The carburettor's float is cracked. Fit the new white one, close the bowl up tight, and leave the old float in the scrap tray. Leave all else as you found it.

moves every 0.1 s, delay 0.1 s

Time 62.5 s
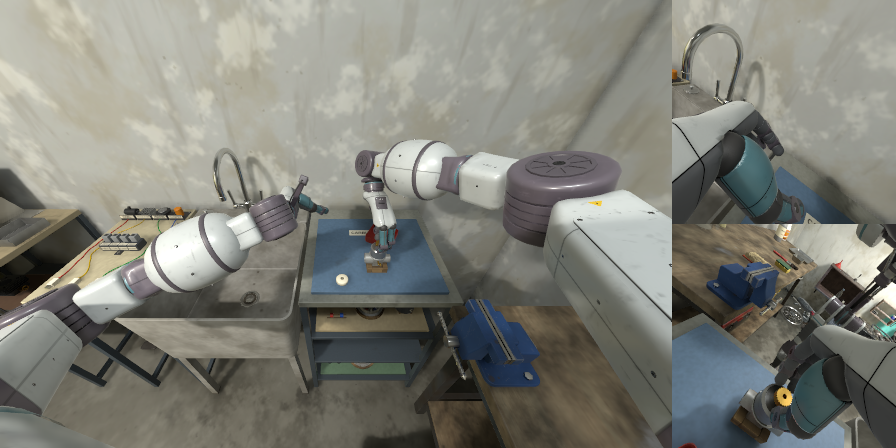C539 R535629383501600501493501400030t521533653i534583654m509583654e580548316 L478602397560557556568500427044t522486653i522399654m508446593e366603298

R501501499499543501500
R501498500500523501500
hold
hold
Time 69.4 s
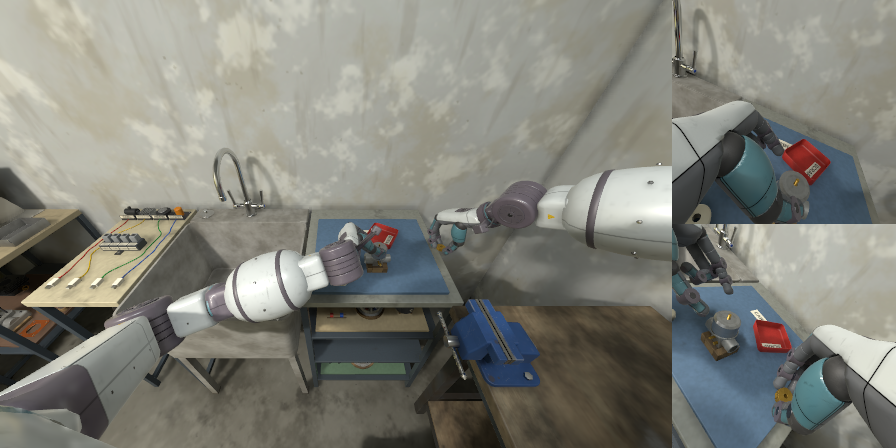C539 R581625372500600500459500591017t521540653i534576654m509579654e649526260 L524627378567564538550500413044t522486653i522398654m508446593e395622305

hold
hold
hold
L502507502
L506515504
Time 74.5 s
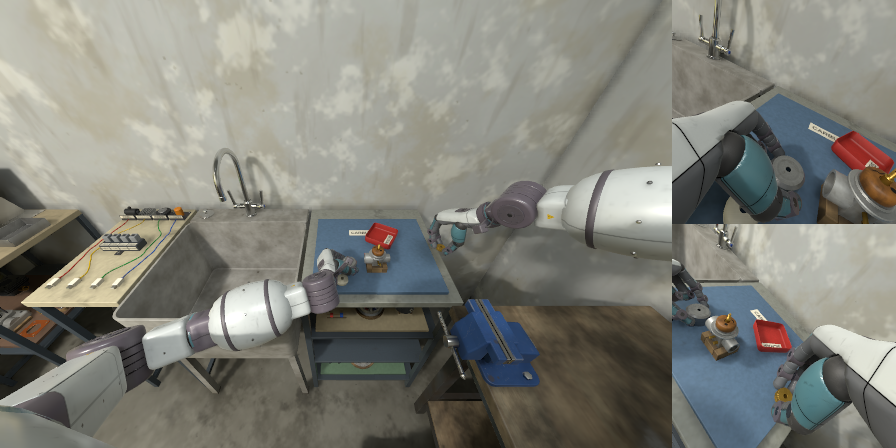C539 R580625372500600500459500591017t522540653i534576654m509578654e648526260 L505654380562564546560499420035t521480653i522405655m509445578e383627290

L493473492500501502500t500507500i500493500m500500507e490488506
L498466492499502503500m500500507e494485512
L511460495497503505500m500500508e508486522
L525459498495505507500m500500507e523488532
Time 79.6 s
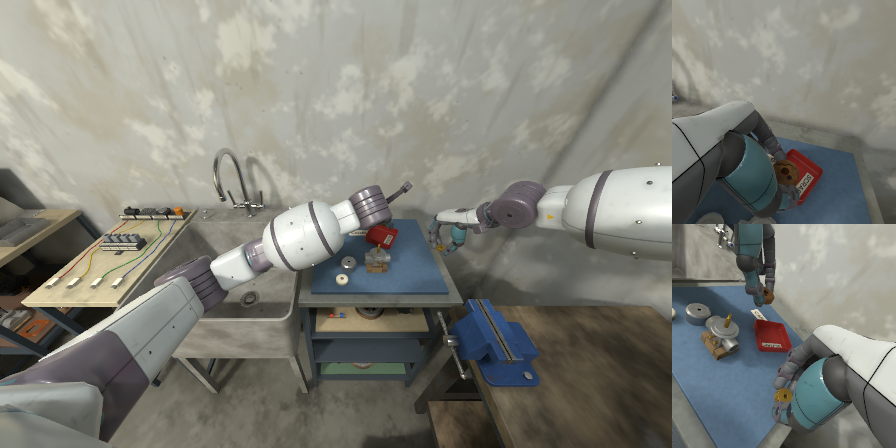C539 R581625372500600500459500591017t521540653i534576654m509579654e648526261 L537616398553581526544500410021t522470653i522413654m509445580e415610324

L516516544500504500500e518495507
Rt501509498 L513528537501504499500e514502502
L510540527501503499500e510509497
L506546518e508514493
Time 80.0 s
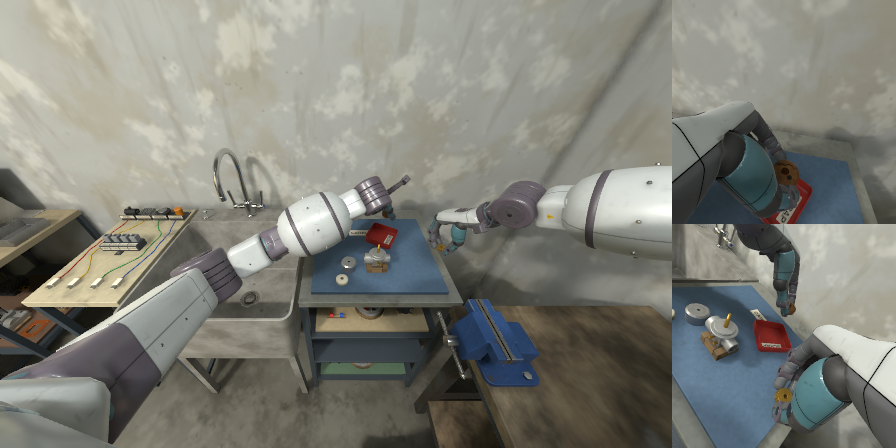C539 R580625372500600500459500591017t521540653i534576654m509579654e648526260 L543627416555581522538499408021t522470653i522413654m509445580e424608327

L505544513501501499500e508514492
L504538509e506512493
L502530506
L502519504501500500500
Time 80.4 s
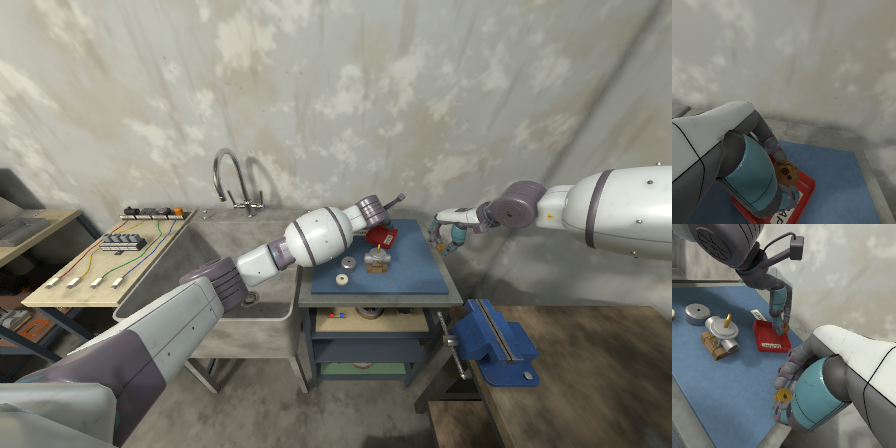C539 R581625372500600500459500591017t521540653i534576654m509578654e648526260 L545642421555581521537499407021t522470653i522413654m509445580e427611325

L501509502
L500505500
hold
L500501500
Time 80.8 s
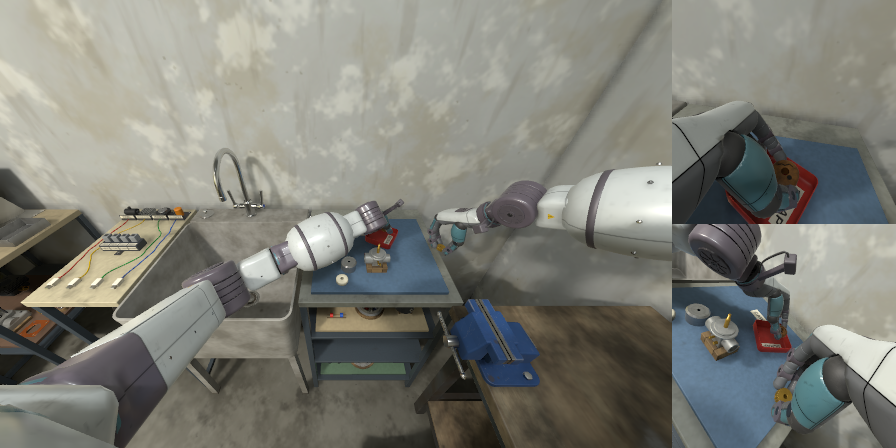C539 R581625372500600500459500591017t521540653i534576654m509578654e648526260 L545646422555580522537500407021t522470653i522413654m509445580e428613324

hold
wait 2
L499506500
L498513501
L499519501
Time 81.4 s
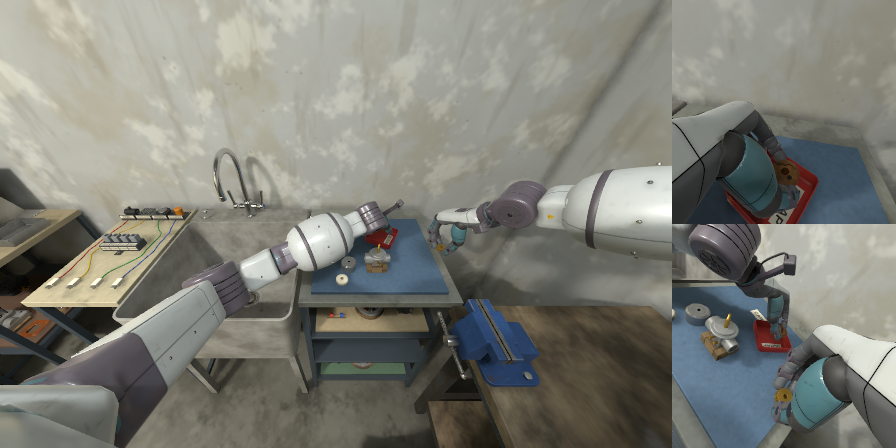C539 R581625373500600500459500591017t521540653i534576654m509578654e648526261 L545648422555581522537500407021t522470653i522413654m509445580e428615323

L500519501
L500517500e500503497
L500512499
L499506500
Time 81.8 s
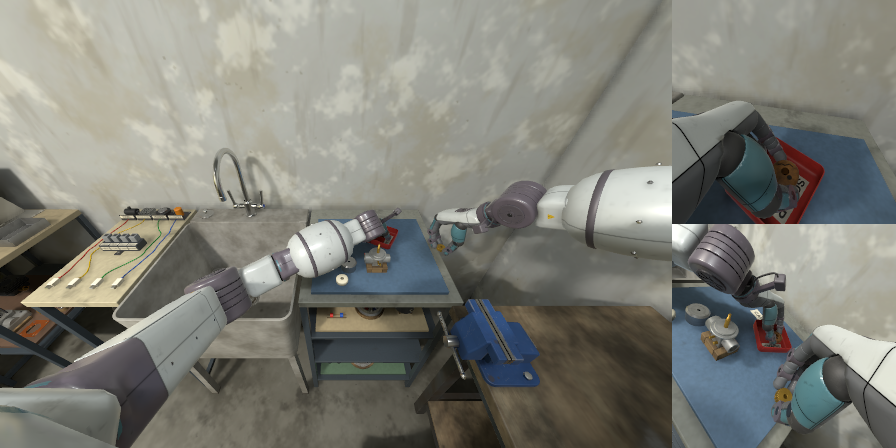C539 R581625372500600500459500591017t521540653i534576654m509578654e648526260 L545655422555580522537500407021t522470653i522413654m509445580e428616322

hold
L500500500
hold
Lt501492499i501508499m500500499
L500500500500501500500t500497500i500503500
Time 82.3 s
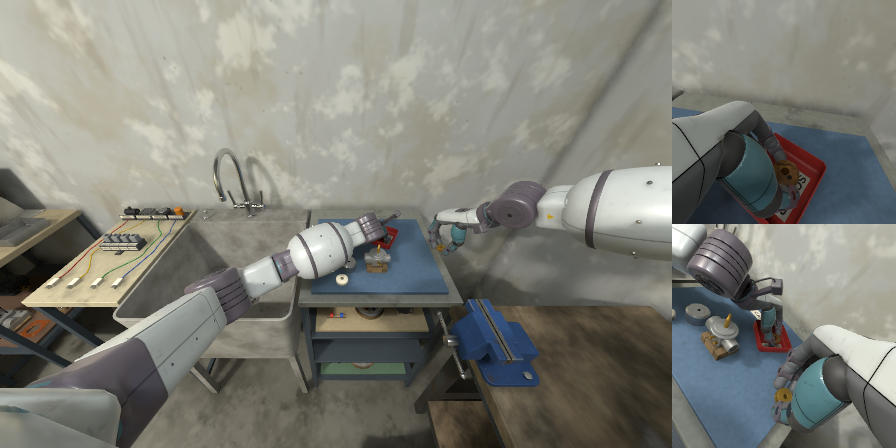C539 R581625373500600500459500591017t521540653i534576654m509578654e648526261 L545656422555580522537500407021t522470653i522413654m509445580e429617321

Lt500501500i500500499m500500501
Li500500499m500500501
L500500500500499500500t500501500i500499500
Lt500501500
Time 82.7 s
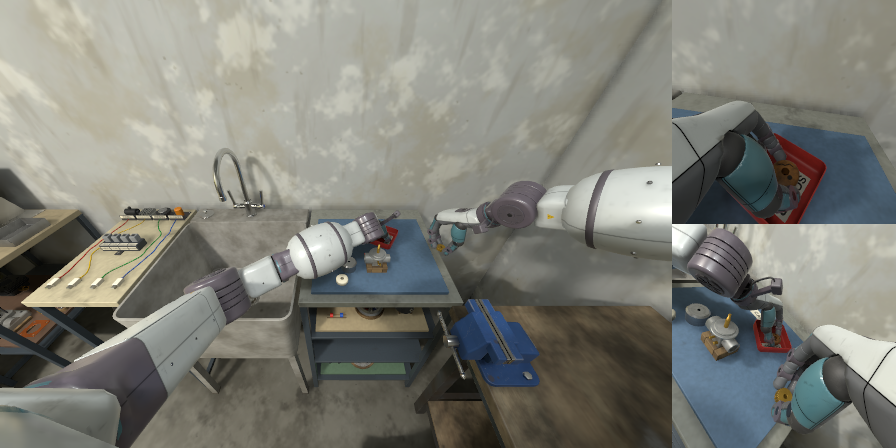C539 R581625373500600500459500591017t521540653i534576654m509578654e648526261 L545656422555580521536500407023t522472653i522412654m509445580e428617321

L500499500t500503500i500497501
L499490500t500504500i500497500
L498478499t500504500m500501502
L494467494m500501507e489490505
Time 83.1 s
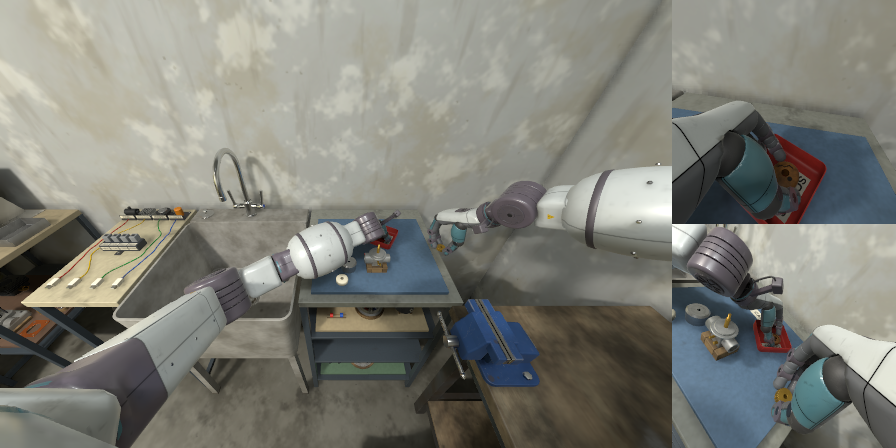C539 R581625372500600500459500591017t521540653i534576654m509578654e648526260 L545653422555580522537500407028t522475653i522409655m509445580e428616322

L490461488500499499500m500501509e483490505
L484458482501498498500m500500508e477492501
L478459475501497498500t499500500m500500506e472495497
L473464469501497498500e468498493
